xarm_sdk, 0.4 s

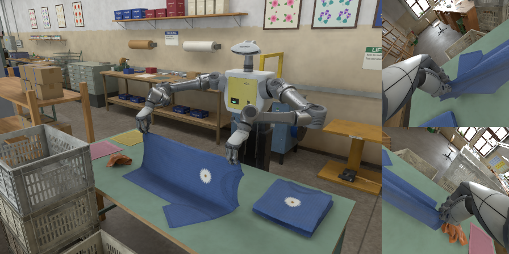R 711 -310 1040, 0 0 -100, 100 0 0, 0, tips 16 38 135, 25 52 135, 6 53 136, -11 51 132. L 713 302 1038, 0 -1 -100, -100 0 0, 1, tips 17 -39 135, 25 -55 136, 8 -57 136, -11 -52 132. Base. Camera 1683 888 1600, -72 -61 -33, -65 76 -1
right.set_servo_cartesian([710.5, -309.7, 1039.6, -179.9, -0.1, 90.0])
right.set_gripper_position(0)
right.move_thumb(16.4, 38.0, 134.5)
right.move_index(25.5, 52.4, 135.2)
right.move_middle(6.3, 53.2, 136.5)
right.move_ring(-11.0, 51.1, 131.6)
left.set_servo_cartesian([713.2, 302.1, 1038.1, 179.9, -0.4, -89.8])
left.set_gripper_position(4)
left.move_thumb(16.6, -39.1, 135.1)
left.move_index(24.7, -54.9, 135.8)
left.move_middle(7.7, -56.8, 136.0)
left.move_ring(-11.1, -51.7, 131.9)
base.move(0.0, 0.0, 0.0)

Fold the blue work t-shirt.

right.set_servo_cartesian([725.9, -310.3, 1047.8, -180.0, -0.1, 89.9])
right.move_thumb(20.2, 71.7, 119.6)
right.move_index(20.4, 34.6, 126.5)
right.move_middle(5.9, 42.5, 129.8)
right.move_ring(-11.0, 51.0, 131.6)
left.set_servo_cartesian([728.5, 302.4, 1046.7, 180.2, -0.3, -89.8])
left.set_gripper_position(1)
left.move_thumb(21.4, -74.3, 119.5)
left.move_index(20.5, -36.4, 126.9)
left.move_middle(5.9, -45.3, 130.0)
left.move_ring(-11.0, -51.1, 131.6)
base.move(0.1, 0.1, 0.0)
